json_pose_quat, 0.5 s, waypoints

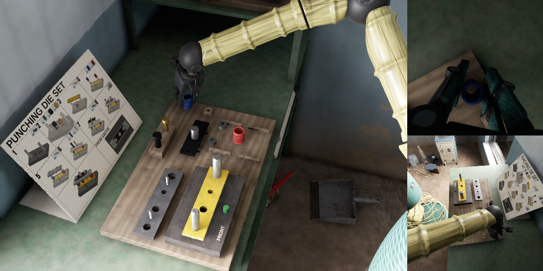R 852 -444 67, 27 -24 -93, -66 -75 0, 31. Camera 354 596 1080, 27 -64 -72, -93 -37 -1
{"arm": {"position": [0.852, -0.444, 0.067], "rotation": [0.066, 0.919, -0.349, 0.170], "gripper": 0.031}}

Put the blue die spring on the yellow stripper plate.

{"arm": {"position": [0.818, -0.370, 0.120], "rotation": [0.056, 0.936, -0.300, 0.176], "gripper": 0.020}}
